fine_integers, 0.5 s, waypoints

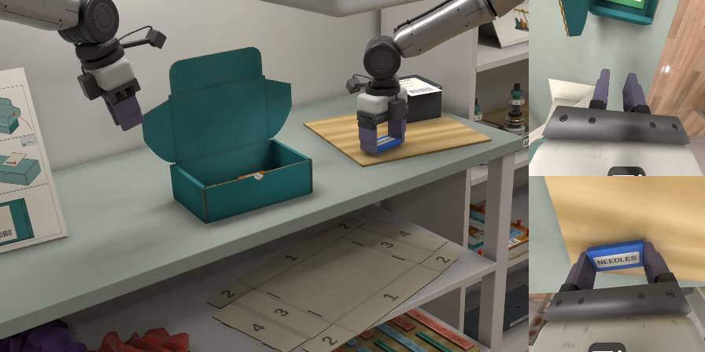R 379 -337 27, -1 0 -100, 10 -99 0, 72. L 403 199 197, -2 -26 -97, -100 9 -1, 24. Base. Camera -766 697 603, 77 -50 -39, -56 -83 -5
37936,-33663,2685,31358,1621,-100,7159,40258,19860,19691,19868,-21689,2670,2367,0,0,0

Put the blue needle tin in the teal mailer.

36886,-28477,11329,31383,649,28,6926,40271,19820,19696,19867,-21688,2674,2367,-3,8,1
